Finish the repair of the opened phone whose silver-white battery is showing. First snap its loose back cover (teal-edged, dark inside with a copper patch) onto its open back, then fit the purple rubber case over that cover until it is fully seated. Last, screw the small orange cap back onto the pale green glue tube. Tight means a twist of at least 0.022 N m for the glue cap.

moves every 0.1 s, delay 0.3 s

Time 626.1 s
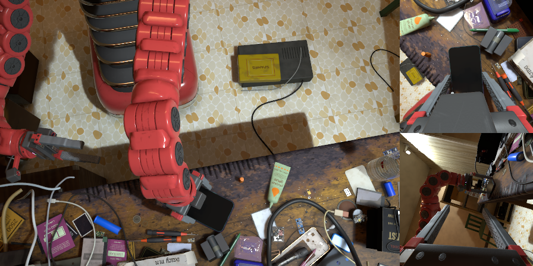C576 R442698285597483483513597482071e382700345 L502716259525596487451500413076e484652318

R540528500508510505500e536514526 L492501511501520500500
R539528500508510505490 L493501510501520500500
R539529500509511505500 L493500509501520499500
R538528501509511505494 L492500509501520499500
R533524500507510504500 L493500508501517499500
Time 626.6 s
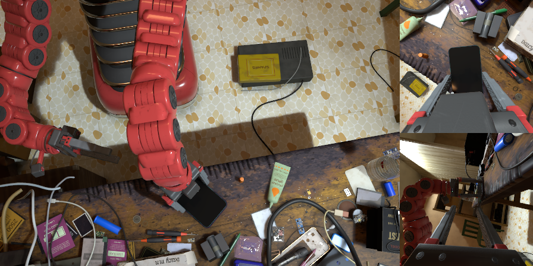C576 R456708284595491471506599490040e395705353 L499716263521596481431500428076e481660325

R527519501506508503500 L494500506501514499500
R518512501 L496500505501510500500
R510507501503503502500 L497501503501506500510
hold
hold
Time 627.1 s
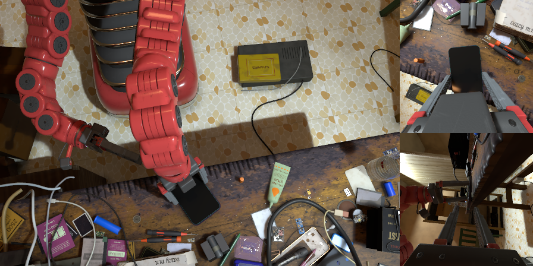C576 R468717284592499460501600499034e407707360 L497716265517596477417501444076e481664329

hold
hold
hold
R500499501
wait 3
L499497502500500500500
L500493502500499501466
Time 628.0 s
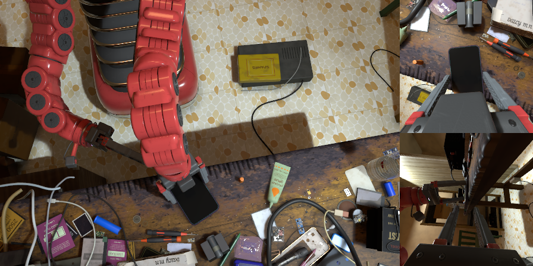C576 R469718284591501459500600501034e408707361 L497716266516596477416501446080e481664329

hold
hold
hold
hold
hold
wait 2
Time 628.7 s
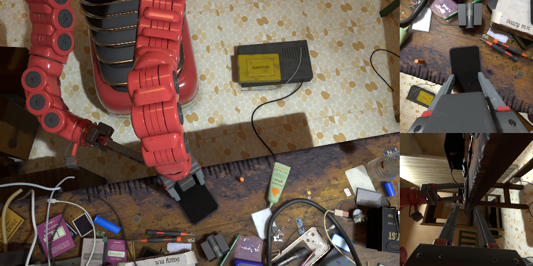C576 R469718284591501459500600501034e408707361 L497715266515596477416500445046e481663329

hold
L500503501
L500506501
L500506501
L500504501
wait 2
L500504501
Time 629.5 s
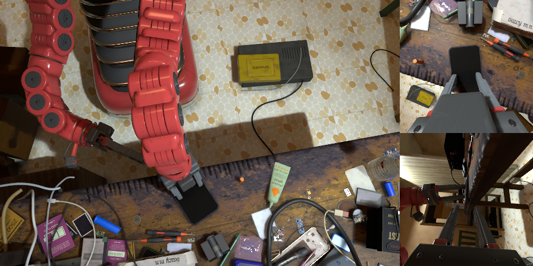C576 R469718284591501459500600501034e408707361 L497716266515596477416500445046e481664329

L500507501
L500509501
L500511501
L500512501
hold
hold
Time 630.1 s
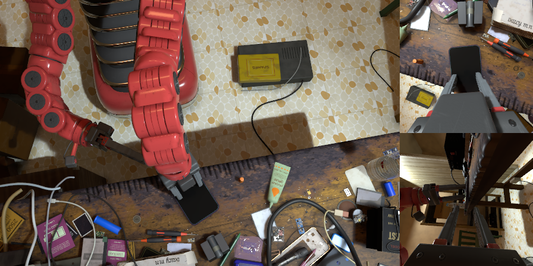C576 R469718284591500459500600500034e408707361 L497716266516596476416500445046e481664329

R510500495 L500508501
R518500491500500500497 L501506501
R526500488500499500500 L501504501
R527499487499499500500 L501502501500500500500
R524498488
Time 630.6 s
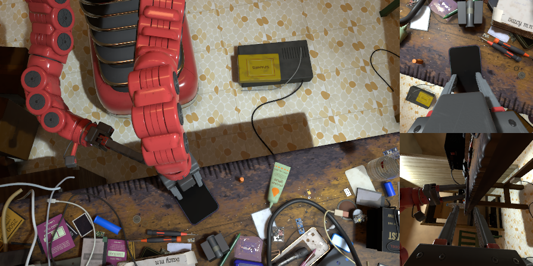C576 R470718284591500459500600500034e409707360 L497717266516596476416500445046e482664329

R519499490
R513500495
R507499497
hold
hold
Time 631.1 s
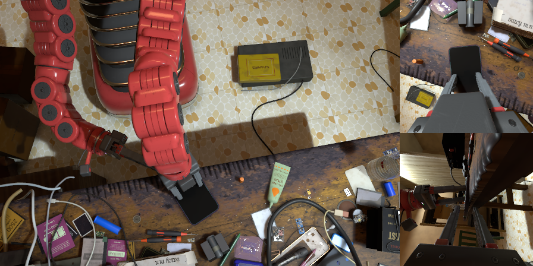C576 R479718279592499460501600500031e412705354 L497717266515596476416500445046e481664329

hold
R501499500500500500469
hold
hold
hold
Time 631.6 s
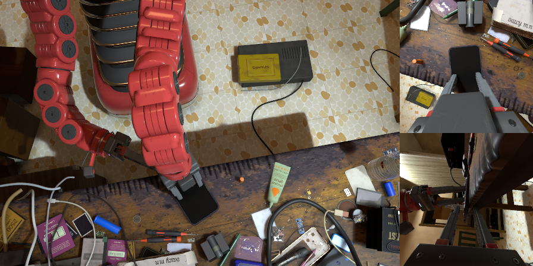C576 R481718278591500460500600500026e413705354 L497717266516596476416500445046e481664329

hold
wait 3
L502485501
L504469501500502500500
L512460501499506500500
L521464501499511500500
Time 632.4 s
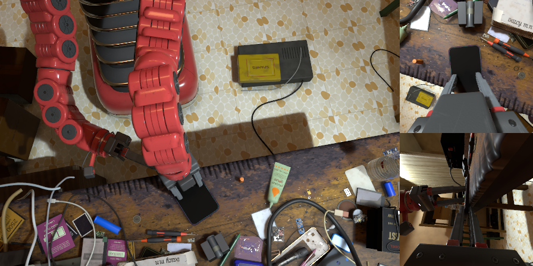C576 R481718278592500460500600500009e413705354 L497716266516596476416500445046e481664329

L533475502499516499500
R500498500 L541485502499521499500
R500489500498500501500 L547492503499523499500
R499479500495500502500 L549495502498525500500
R497468501490500503500 L549496503498525500500
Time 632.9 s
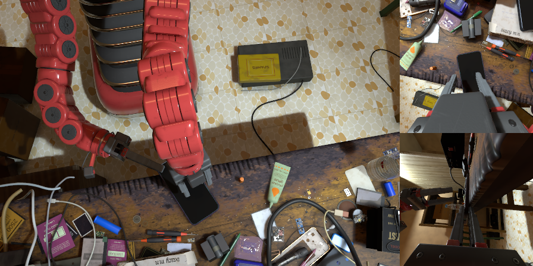C576 R481718278592500460500600500009e413705354 L505705266512596473409500458046e489659328

R495463501486500504500 L550495504497525500500
R492461500483500505500 L549495504497525500500
R490460500481500506500 L550496504498525500500
R488458499480500507500 L549496504498526500500
R488460499477500508500 L549496504498526500500
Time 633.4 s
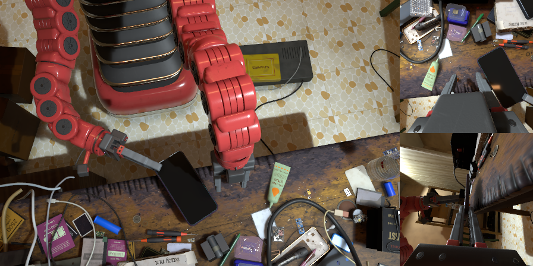C576 R479709278591501460494599488009e414703356 L524703267503595468400500491046e509658331

R491470499464500514500e490496494 L546497503497524500500
R495482500450499520500 L542502502497522500500
R497491500439499525500 L533509498497517500500
R498495500433500528500 L522518495498513500500
R499497500431500529500 L511524493
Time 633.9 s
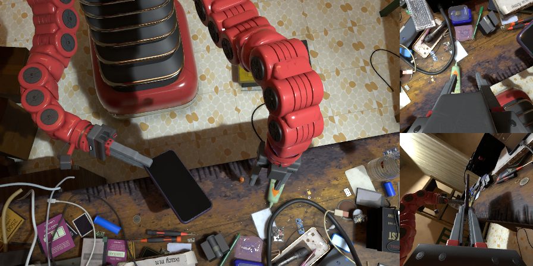C576 R476696278591501460478585452009e412700355 L543703268491594468403500524046e529653333

R499498500431500529500 L503523493
R499498501431500529500 L500516494499501499500
R499499501431500529500 L497511497
R500498502431500529500
R500498501431500529500
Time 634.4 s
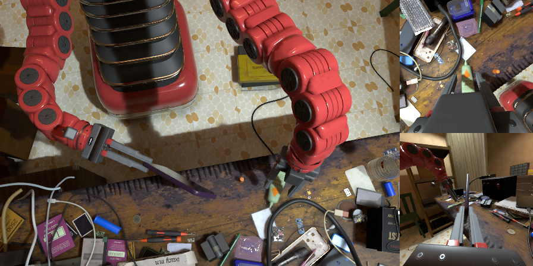C576 R475696277592501460460504409009e409701354 L549712265487594468406499535046e535651332

R499498501431500529500
R497500500433501528500
R483508498445503523500
R467518494460507518500
R453526491472510514500
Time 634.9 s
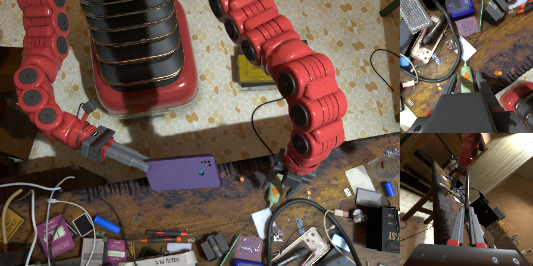C576 R475695277592500460477418448009e407701354 L548713265488594467406500535046e535652332

R447530490478511512500
R450531491481511510500
R456532492484509508500
R470533495489507506500
R482531497
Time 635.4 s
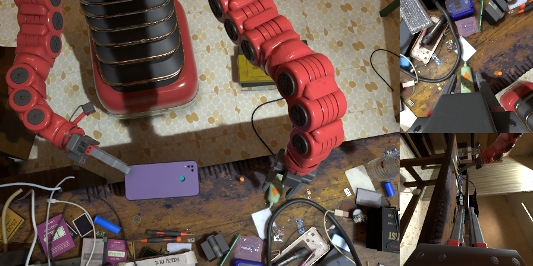C576 R459705274586500450495401490009e400705359 L548713265488594467406500535046e535652332

R493526499
R498519501
R499510501
hold
hold
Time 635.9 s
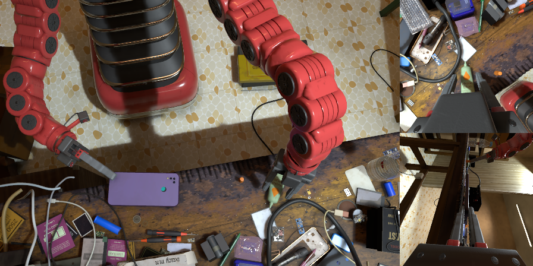C576 R452717273583500445500400499009e397708360 L548713265488594467406500535046e535652332

hold
hold
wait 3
L499498501
hold
hold
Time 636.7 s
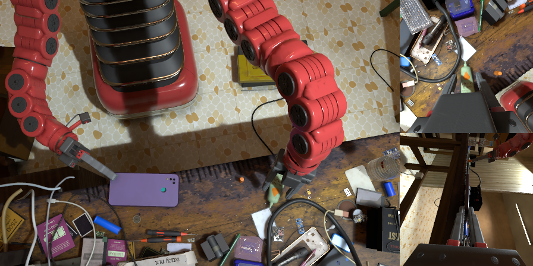C576 R452718273583499444498400500009e397709360 L548713265488594467406500535046e535652331

R500500501500499502523 L498504499500500500497
L498509498500500500496
L497514496
R498500502 L497515497500501500497
R488500509 L498512498
R478499516499499502500 L499506499499500499497
R481497521497498505500e483502516
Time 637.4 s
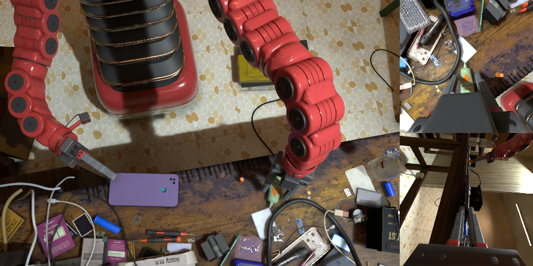C576 R452718273583499445499400499009e397709360 L547717263487594468407500536039e534652331

R494494522495496508500 L499499501500500500497
R516491521492492512500 L499499501500500500500
R533489520490490516500 L500498501500500500497
R544489520489489518500
R548488519488489519500 L500498501500500500497
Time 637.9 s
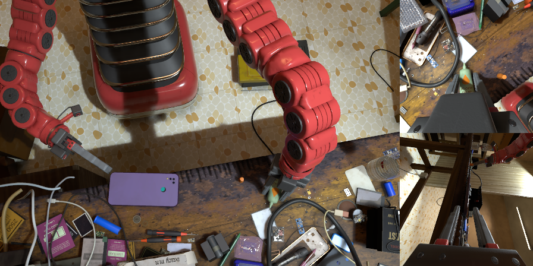C576 R448717280585504447507400503032e393709366 L547718263487594467407500536033e534653330

R549489519488489520500
R548487517488488520500
R547488515488488520500
R546488512488488520500 L499497501
R544490508489488519500 L499486501499500500500
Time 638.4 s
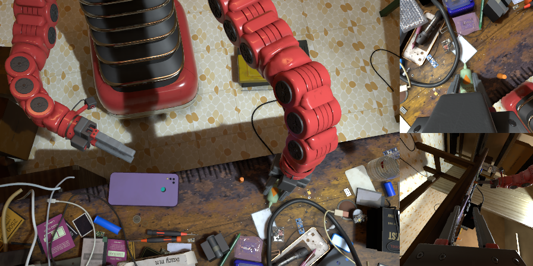C576 R466714287589520458531407520032e398705364 L547718263487594468407500536028e534653330

R542491505488489520500 L500474501498501500500
R539492502489489520500 L501467501494502500500
R538492499488489520500e521476466 L501468503491504501500
R536491496488488520500 L501472506487507502500
R535493494488488520500 L502476507483508502500
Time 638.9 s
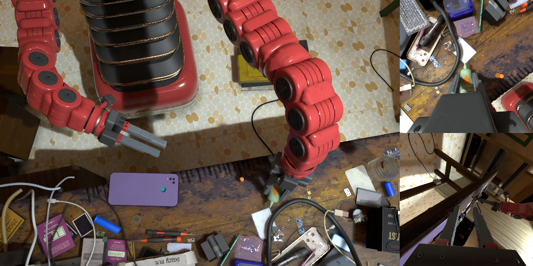C576 R483710290587539468549423540032e405698356 L548713263487593466407501537028e534652331

R533493492489488520500 L502479509480510502500
R532493490489489520500 L502481510478511502500
R531493489489489520500 L502481510477511502500
R531491487488489521500 L502481510476512503500
R531493488488489521500 L502481510476512503500
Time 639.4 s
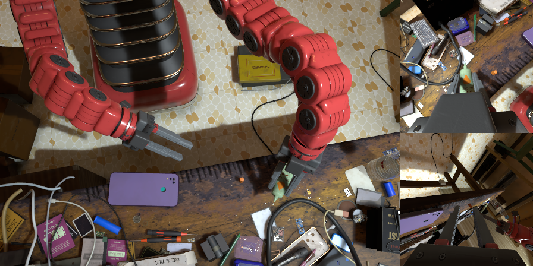C576 R497709287578557474559445559032e415688342 L548704266481583448411508545028e537660343

R531493487488489521500 L502481511476512503500
R530492487488489520500 L502480512475511503500
R530492487489489521500 L501480512475511503500
R529494486489489520500 L501481513475511502500
R529496486489490519500 L502480513476511502500
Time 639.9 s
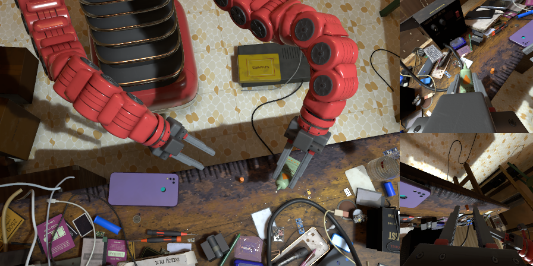C576 R510706282565572476560472575032e433674332 L549697270469563429418521554028e542670356

R528502486490491516500 L502479513476511502500
R526510487492493513500 L502479513476511502500
R521517490495496509500 L502480514476512502500
R516518493 L502480515476512502500
R509515496 L501479515476512502500
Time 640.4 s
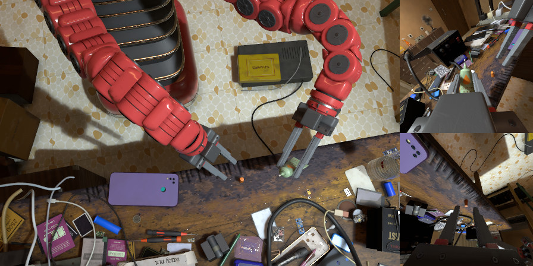C576 R522707275550583474552496585032e454661329 L550690274456537418426536556028e547676366

R504509497 L501480516476511502500
R501504499 L501483515480509502500
L502486512484507502500
L501489508489504501500
hold
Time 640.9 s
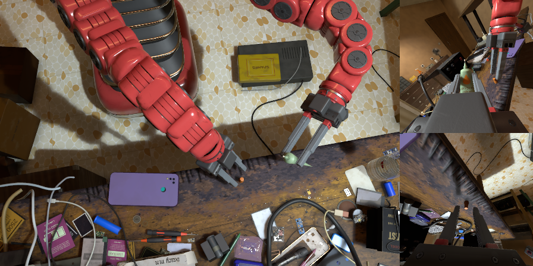C576 R526712273547584473551500586032e461658329 L551684279442509419433552553028e556676371

L499496503497501500500
L499497502
hold
hold
hold
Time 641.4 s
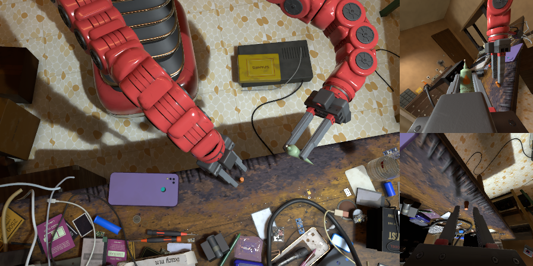C576 R526712273547584472551500586032e461659330 L552681281439500420434556550028e559675372

hold
hold
R498498500 L498498501
hold
hold
L498498500
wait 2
R501504500500500500497
R504509498
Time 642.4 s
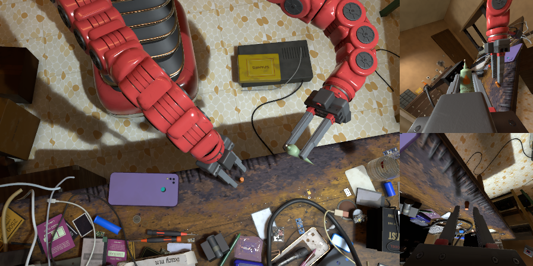C576 R526712273547584472551500586032e461659329 L551681281439501421434556551028e559675372

R506514497
R507514497499499500497
R505511499
R503504499499500500497
hold
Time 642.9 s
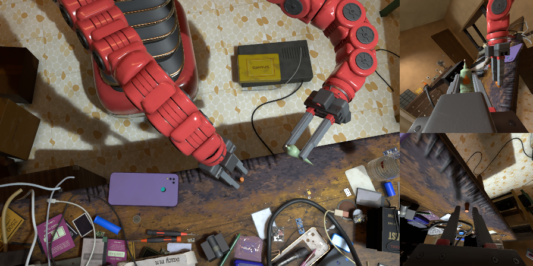C576 R528716272547584473551500586026e463658329 L551681281439501421434556551028e559675372

hold
hold
R499499501500500500497
R499498501500500500496
R499498501500500500497
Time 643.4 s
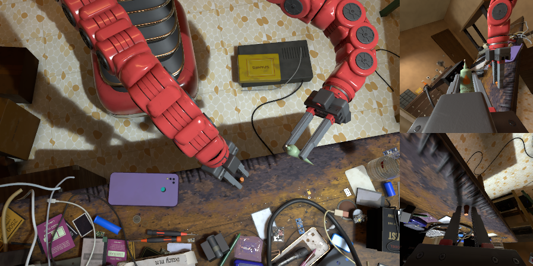C576 R529718272546584472551500586023e465657329 L551681281439501421434556551028e559675372

hold
R499499501500500500497
hold
R499499501500500500497
hold
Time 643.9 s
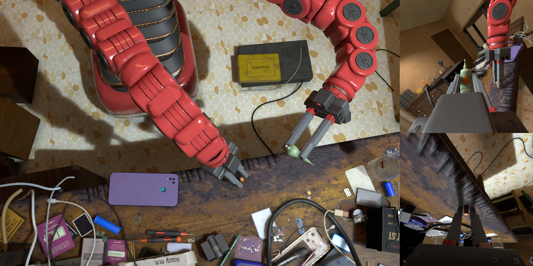C576 R529718272546584472551500586015e465657329 L551681281439501421434556551028e559675372

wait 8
R499496500
R499484500500500499500
R500468501499499498500
R502454504498498495500
R506445507497497490500
R509442511496495485500
R512440515494493481500
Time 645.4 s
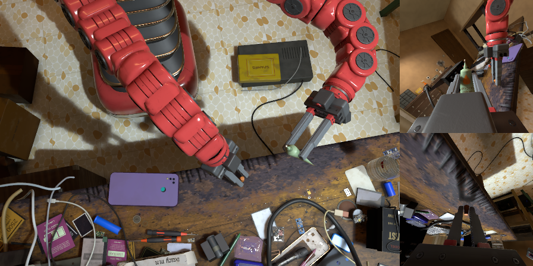C576 R529711272548583472550500586014e463656329 L551681281439501421434556551028e559675372

R514438517493492479500
R515438519493491477500
R515441519493491477500
R516443519493491476500
R515446519493491476500
